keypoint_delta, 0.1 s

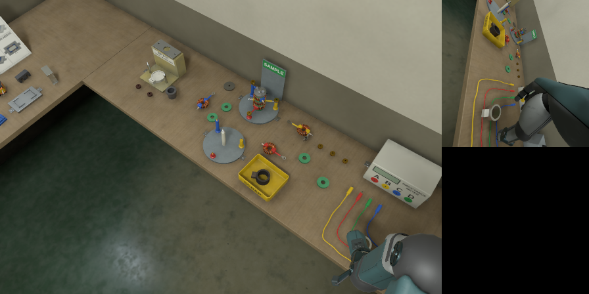R 382 1111 293, 41 91 2, -5 0 100, 47, tips 15 5 125, 15 89 126, 6 44 74. Base. Camera 1279, -4 85 52, 100 5 0

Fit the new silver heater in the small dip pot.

R518529517501498500503498500t500500500i500500500m500500499 B500500500
